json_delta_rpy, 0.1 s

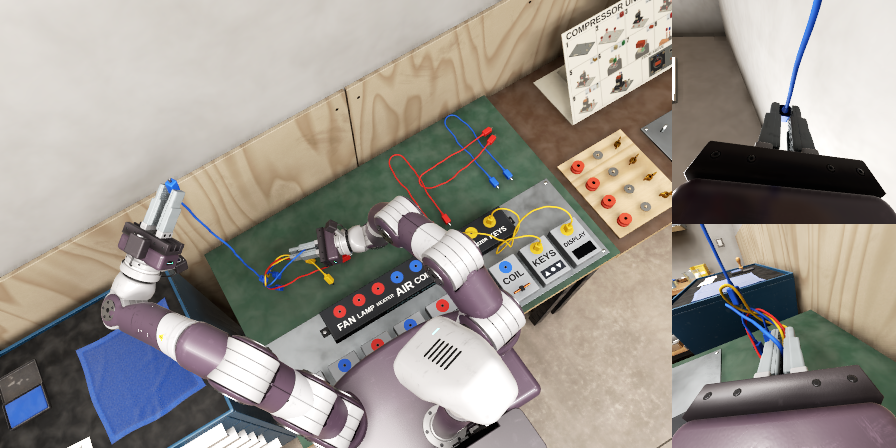R 507 80 114, 38 91 -18, 92 -38 1, 7. L 475 222 698, 45 -78 43, 87 50 -1, 15. Base. Camera -95 110 1554, 39 -11 -91, -50 -86 -12

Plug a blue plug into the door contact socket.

{"right": {"grip": 0.06}, "left": {"grip": 0.00}}
